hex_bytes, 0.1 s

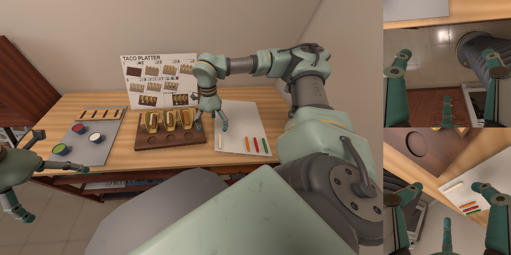R 93 430 375, 19 97 -17, 94 -12 32, 106, tips 0 -61 147, 53 30 147, -52 31 147. L -399 385 109, 0 100 0, 88 0 48, 142, tips 0 82 147, 71 -41 147, -71 -41 147. Base. Head -29 50. Camera 554, 0 77 64, 100 0 0

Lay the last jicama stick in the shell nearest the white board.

7AC85F8367C781771440E800800800800800800800800800800800800800800800000800800800800800800800800800800800800800800
